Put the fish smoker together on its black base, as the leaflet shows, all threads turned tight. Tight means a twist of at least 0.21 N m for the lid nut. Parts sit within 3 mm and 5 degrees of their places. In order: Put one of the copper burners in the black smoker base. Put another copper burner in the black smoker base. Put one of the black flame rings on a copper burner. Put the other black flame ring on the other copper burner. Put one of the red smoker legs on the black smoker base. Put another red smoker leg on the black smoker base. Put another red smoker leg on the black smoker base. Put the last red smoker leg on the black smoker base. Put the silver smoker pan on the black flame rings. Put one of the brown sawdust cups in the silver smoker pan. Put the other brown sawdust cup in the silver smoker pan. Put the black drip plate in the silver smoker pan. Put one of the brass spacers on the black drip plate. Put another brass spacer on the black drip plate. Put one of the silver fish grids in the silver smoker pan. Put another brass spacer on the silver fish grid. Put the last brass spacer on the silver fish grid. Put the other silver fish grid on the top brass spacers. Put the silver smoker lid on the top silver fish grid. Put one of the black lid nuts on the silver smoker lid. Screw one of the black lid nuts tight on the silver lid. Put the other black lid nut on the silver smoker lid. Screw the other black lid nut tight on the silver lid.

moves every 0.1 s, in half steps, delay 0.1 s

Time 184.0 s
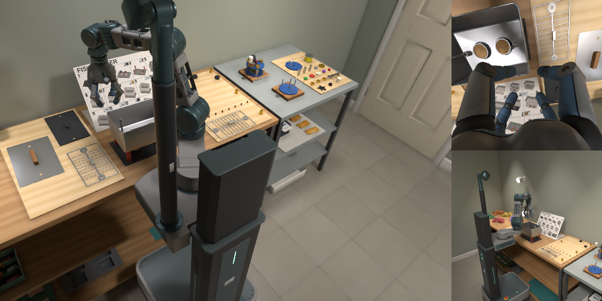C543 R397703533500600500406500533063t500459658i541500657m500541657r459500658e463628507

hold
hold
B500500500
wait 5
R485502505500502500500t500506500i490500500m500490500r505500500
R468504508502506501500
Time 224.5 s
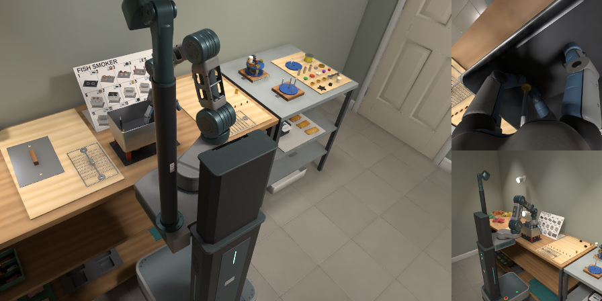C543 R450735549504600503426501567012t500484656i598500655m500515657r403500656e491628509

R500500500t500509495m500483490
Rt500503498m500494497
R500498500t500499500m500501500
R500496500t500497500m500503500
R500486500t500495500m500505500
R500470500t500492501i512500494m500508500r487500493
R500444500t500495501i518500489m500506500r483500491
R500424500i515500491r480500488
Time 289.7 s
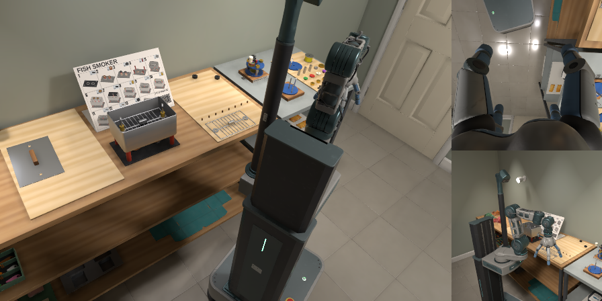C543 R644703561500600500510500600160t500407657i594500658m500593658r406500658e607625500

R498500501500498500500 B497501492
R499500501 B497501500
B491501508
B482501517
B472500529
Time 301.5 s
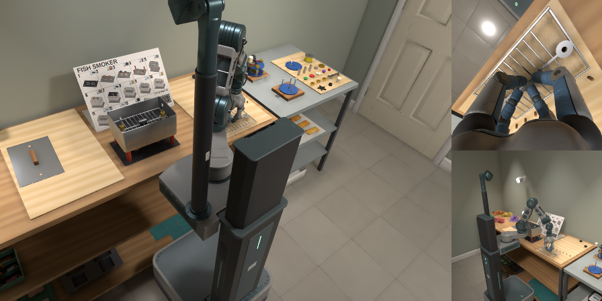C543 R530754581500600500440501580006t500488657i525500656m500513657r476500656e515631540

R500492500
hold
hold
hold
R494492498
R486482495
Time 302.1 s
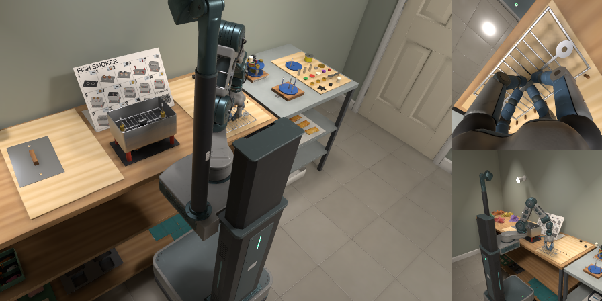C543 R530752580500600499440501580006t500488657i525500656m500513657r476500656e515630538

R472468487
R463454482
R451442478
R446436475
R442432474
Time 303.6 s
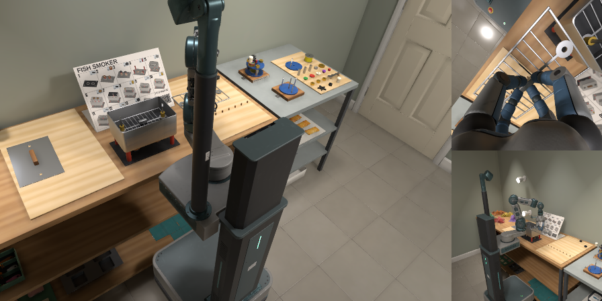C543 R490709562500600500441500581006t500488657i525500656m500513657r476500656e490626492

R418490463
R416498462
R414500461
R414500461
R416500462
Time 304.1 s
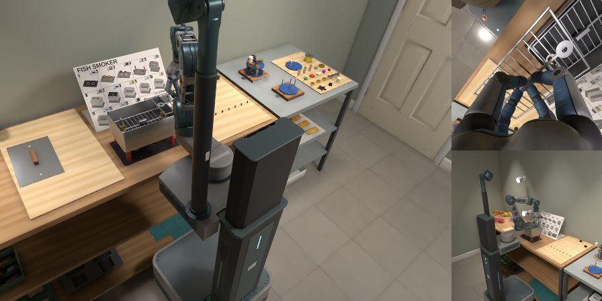C543 R467706552500600500441500581006t500488657i525500656m500513657r476500656e487627484

R418500463
R416500462
R417502461499502502500
R420504463
R430508467
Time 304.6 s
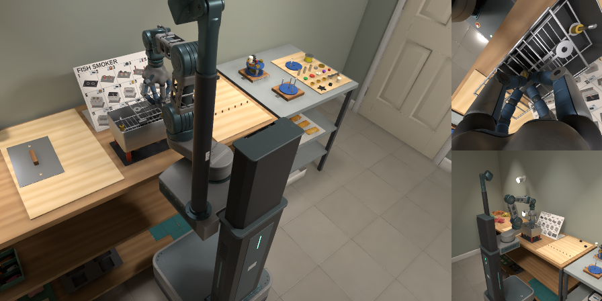C543 R445706542500600499442501581006t500488657i525500656m500513657r476500656e483626483

R442510474t500516491i476499487r524499488
R460508483
R476506489
hold
R498500499
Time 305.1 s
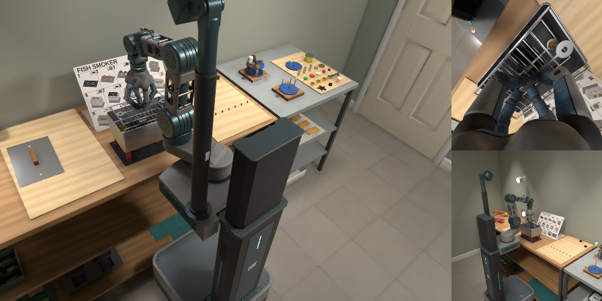C543 R431709535500600499442501581006t500488657i525500656m500512657r476500656e478625484

hold
hold
hold
R500504500
R500510500501500498500
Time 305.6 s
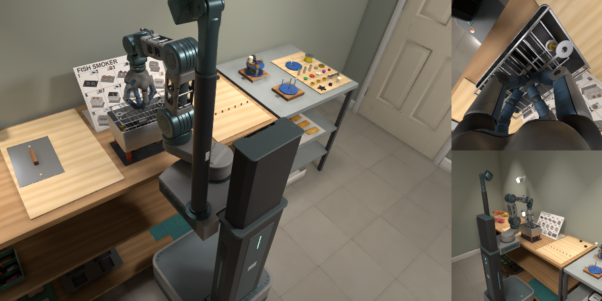C543 R431709535499600499442500581006t500488657i525500656m500512657r476500656e478625484

R500512500
R501512498i476499487m500474483r524499488
R503510500i476499487r524499488
R502510501i476499487r524499488
R500510500i476499487r524499488
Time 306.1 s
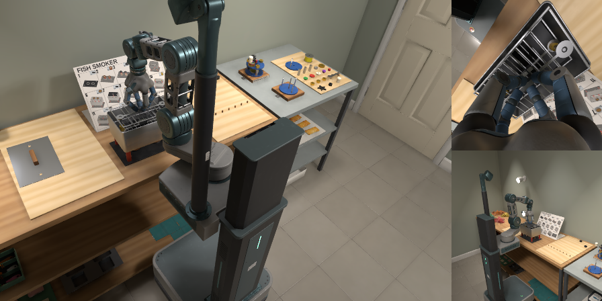C543 R431712535500600500442500581006t500488657i525500656m500512657r476500656e477624485

R500510500i476499487r524499488
R500510500i476499487r524499488
R500510500i476499487r524499488
R500510500i476499487r524499488
R500508500i476499487r524498488
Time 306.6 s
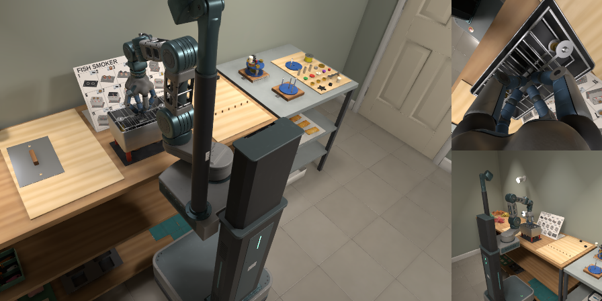C543 R431715535500600500442500581006t500488657i525500656m500512657r476500656e476624485

R500504500i476498487r524498488
Ri476498487r524498488
Ri476498487r524498488
Ri476498487r524498488
R500502500i476498487r524498488
R500512500i476498487r524498488
R500522500i476498487r524498488
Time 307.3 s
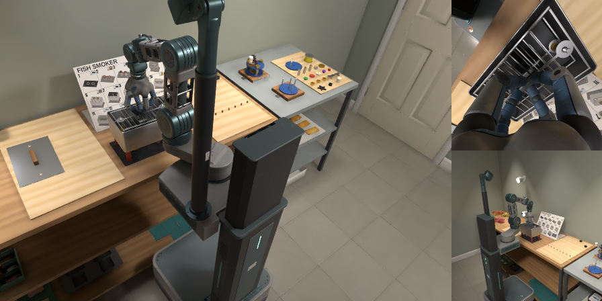C543 R431716535500600500442500581006t500488657i525500656m500512657r476500656e476624486

R500526500i476498487r524498488
R500526500i476498487r524498488
R501522498i476498487r524498488
R502514501i476498487r524498487
Ri476498487r524498487
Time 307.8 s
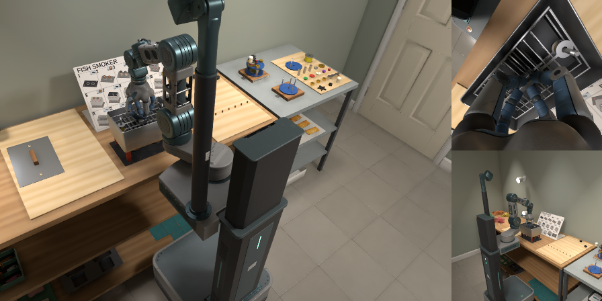C543 R431723535500600500442500581006t500488657i525500656m500512657r476500656e474624488

Ri476498488r524498488
Ri476498488r524498488
Ri476498488r524498488
Rt500512494i481498491m500480488r518498492
R501502498t500504498i494499497m500493496r506499497
Rt500499500i501500500m500501500r499500500
R500500500t500497500i503500500m500503500r497500500
R500498500t500495500i505500500m500505500r495500500
R500486500t500484500i511500500m500516499r489500500
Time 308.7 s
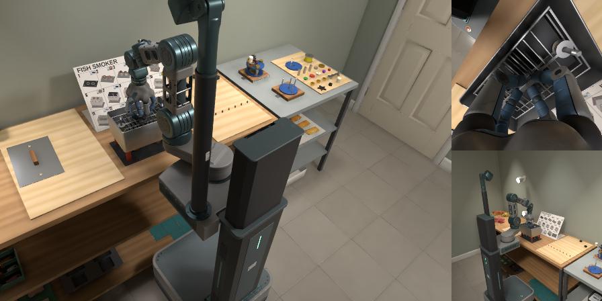C543 R431723535500600500442500581010t500486657i527500656m500515657r474500657e474624488

R498470499t500486500i508500501m500514500r492500500
R491448496500498500500t500491501i502500501m500509501r498500501
R476434492500496500500i496500501m500503501r505500501
R449442484500492503500i494500500
R426458475499486504500t500501500r504500500
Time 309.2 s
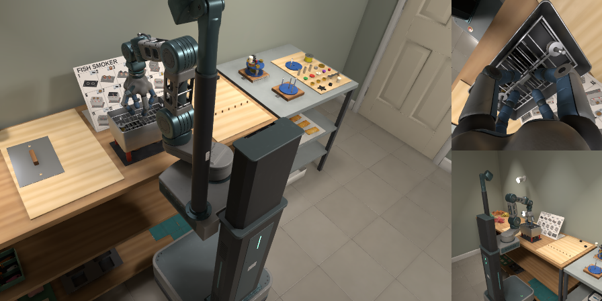C543 R429713534500600500441500581039t500471658i534500657m500529658r467500658e476624485

R407478468501480506500
R399492465502478507500
R396504465502478507500
R398512466501478508500
R398522466501478508500
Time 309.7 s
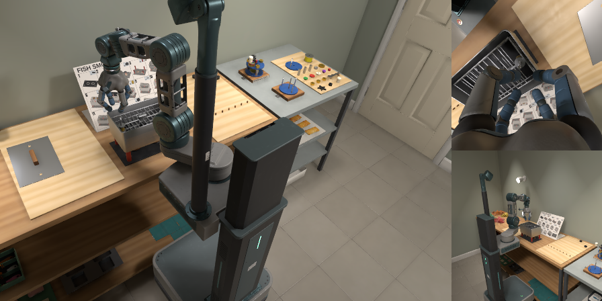C543 R405707526496600501428496569039t500471658i529500657m500529658r471500658e466624488

R401530466503478510500
R404538465504478508500
R405544467504480508500
R407550468504480508500
R408552469504480508500
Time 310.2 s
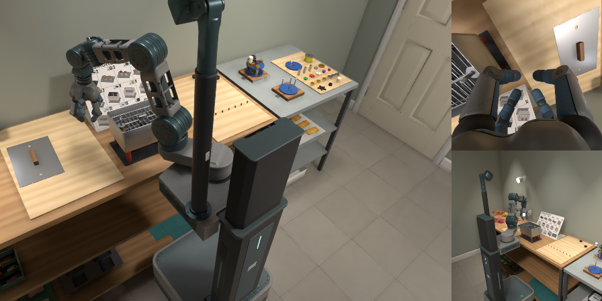C543 R378716517490599502416490554039t500471658i529500657m500529658r471500658e448628490

R408552469504480508500
R407552471504480508500
R409552472504480508500
R410552470506480509500
R408552469506482509500
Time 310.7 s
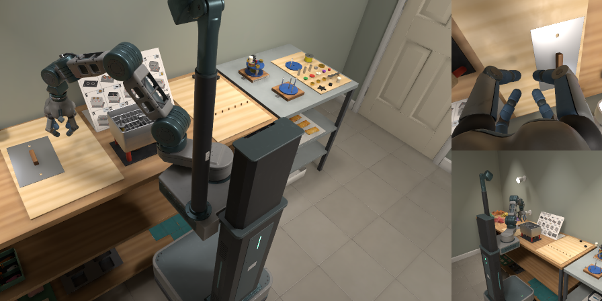C543 R354729509484599502409484537039t500471658i529500657m500529658r471500658e429638490

R408552469507482508500
R413550473505482506500
R421546476505482506500
R436542482504486505500
R455540486502492504500
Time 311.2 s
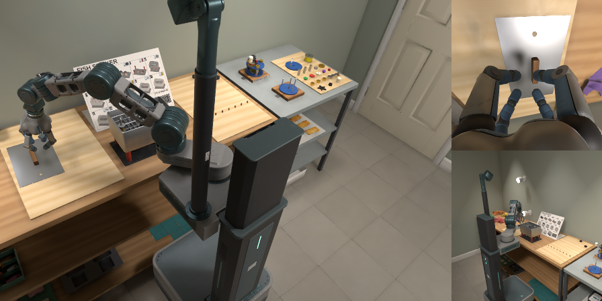C543 R330742501479598504405478521039t500471658i529500657m500529658r471500658e412656487

R474532495
R490520500
R499510502500500503500
hold
hold
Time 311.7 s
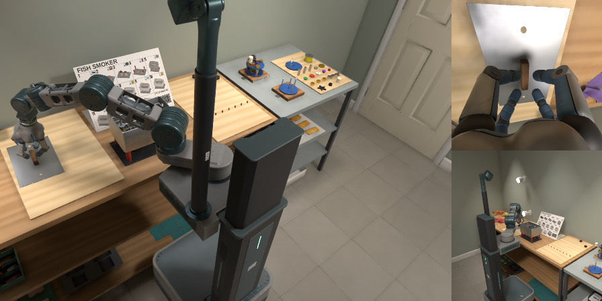C543 R324750499477597504404477517039t500471658i529500657m500529658r471500658e407665486

hold
R499508502t500497500i503500501m500503500r497500500
R499518502
R499528502i502500500r498500500
R499530502
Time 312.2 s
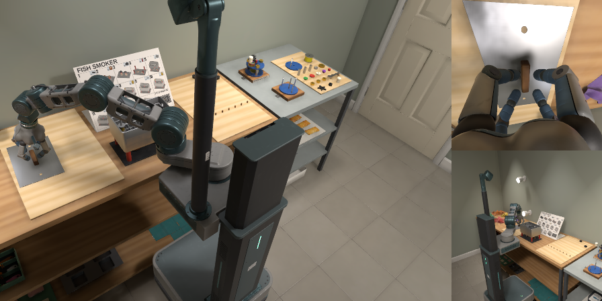C543 R324752499477597504404476517044t500469658i531500658m500531658r468500658e407666486

R500522500
R500514500
R500506500
hold
hold
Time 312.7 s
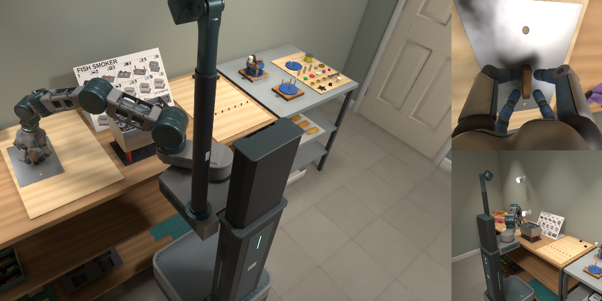C543 R323757499477597504404476517045t500468658i532500657m500532658r468500658e406669487

hold
R502500501t500506500i495500500m500494500r506500500
R502502501
Rt500506500i495500500m500494500r506500500
Rt500506500i495500500m500494500r506500500
Rt500506500i495500500m500494500r506500500
Rt500501499i499500500m500499499r506500500
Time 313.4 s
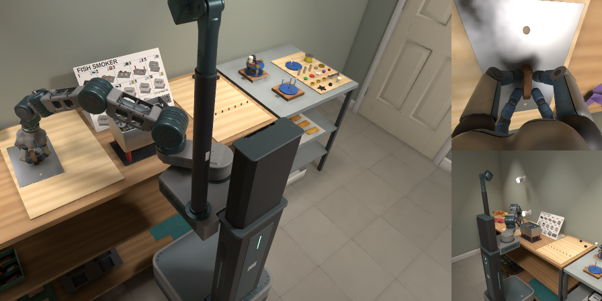C543 R324757499476597504404476517031t500476658i526500657m500526658r475500658e406669487

R500500500t500505497i493500497m500491496r507500497
Rt500513494i482500491m500480490r517500491
Rt500519490i472500484m500470483r527500483
Rt500519490i471500484m500469482r528500483
hold
Ri472500484r526500484
R500494500
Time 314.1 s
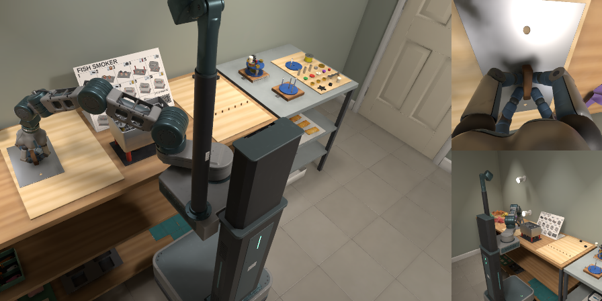C543 R324757499477597504404476517025t500479656i523500657m500523657r480500657e406669487

R500492500
R500490500500502503500
R500486500
R500476500500500500500
R500470500
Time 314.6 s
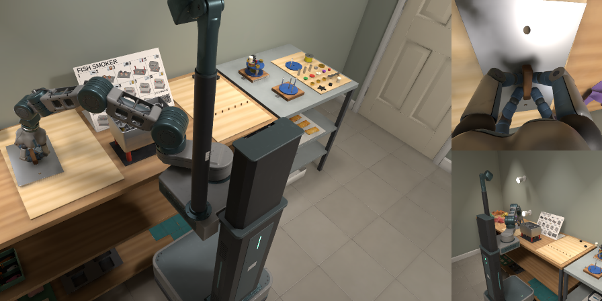C543 R324755499476597505405475518025t500480656i523500657m500523657r480500657e406667486

R502472501
R503478500
hold
R500494500
hold
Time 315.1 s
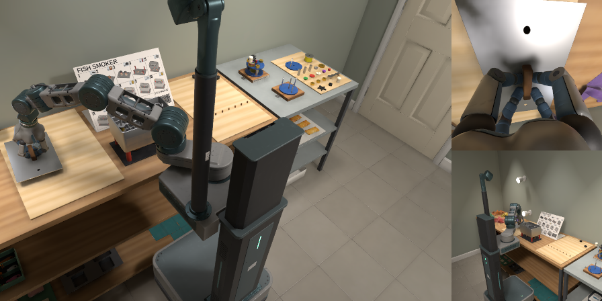C543 R324751499476597504404476517025t500480656i523500657m500523657r480500657e407665486

hold
R505492504
R513482510t500517491i472501483m501470482r526501484
R524468518498508499500i472501483m501470482r526501484
R535456526498516499500i472501483m501470482r526501484
R546446532497522498500i472501484m501470482r526501484
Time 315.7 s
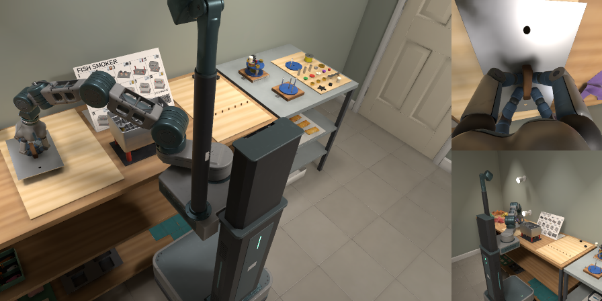C543 R326747501477597505405476519025t500479656i523500656m500523657r480500657e409661487

R554438535497524498500i472501484m501470482r526501484
R558436536498526496500i472501484m501470482r526501484
R559436534498528496500i472501484m502470482r526501484
R560436530498528496500i472501484m502470482r526501484e542454497
R561436528498528496500i472501484m502470482r526501484e545456494
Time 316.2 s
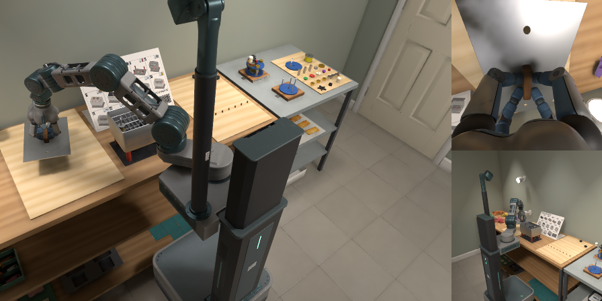C543 R340732510480598507411479541025t500479656i523500656m500523657r480500657e420646490

R562436524498526496500i472501484m502470482r526501484
R564436525498526496500t500517492i472501484m502470482r526501484
R565438526498528496500i472501484m502470482r526501484
R566442522498528496500i472501484m502470482r526501484
R572450521498530496500i472501484m502470482r526501484
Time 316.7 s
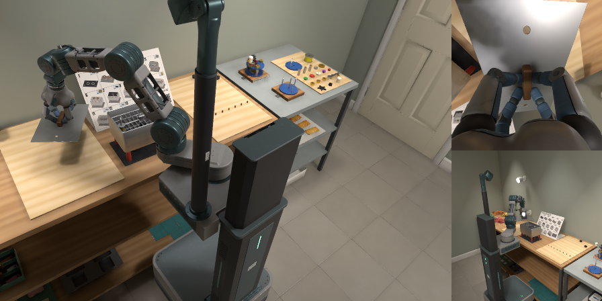C543 R357716517484598510424482562025t500479656i523500656m500523657r480500657e433635489

R579462521501534496500i472501484m502470482r526501484
R584472521501536496500i472501484m502470482r526501484
R586480519500536497500i472502484m502470482r526502484
R588484519500536497500i472502484m502470482r526502484
R588486519501536496500i472502484m502470483r526502484
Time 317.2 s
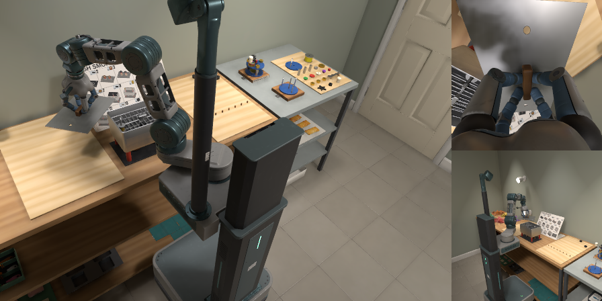C543 R377707522490599513445484582024t500479657i523500656m500523657r479500657e448628486

R588486516502536497500i472502484m502470483r526502484
R588488516502536497500i472502484m502470483r526502484
R590488517502538497500i472502484m502470483r526502484
R588488519501538498500i472502484m502470483r526502484
R587488517503536500500i472502484m502470483r526502484
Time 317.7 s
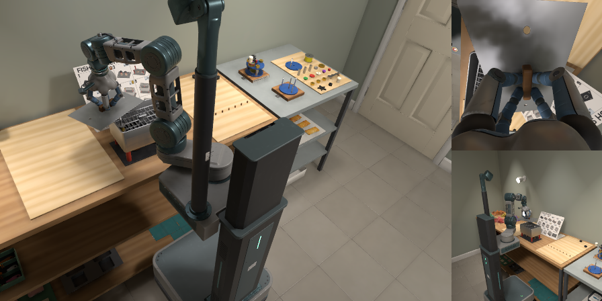C543 R401704527497599517475483595024t500479657i523500656m500523657r479500657e463624481

R587490520504536498500i472502484m502470483r526502484
R583492519504534498500i472502484m502470483r526502484e533502472
R577496520504532498500i472502484m502470483r526502484
R562510517504526498500i472502484m503470483r526502484
R549522514503518500500i472502484m503470483r526502484
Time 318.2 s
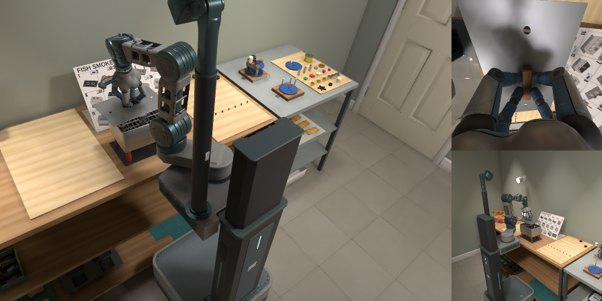C543 R424703532502598520507480598024t500479657i523500656m500523657r479500657e475625474

R528524509i472502484m503470483r526502484
R514518505i472502484m503470483r526502484
Ri472502484m503470483r526502484
R500502500i472502484m503470483r526502484
Ri472502484m503470483r526502484
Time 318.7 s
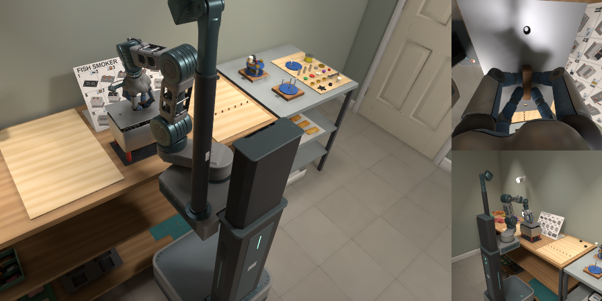C543 R431708535504598521514479597024t500479657i523500656m500523657r479500657e477625473

Rt501516492i472502484m503470483r526502484
R500498500500502500500i472502484m503470483r526502484
Ri472502483m503470482r526502484
Ri472502483m503470483r526502484
Ri472502483m503470483r526502484
Ri472502484m503470483r526502484
R500500500500498497500i472502484m503470483r526502484
R500504500498498496500i472502483m503470482r526502484
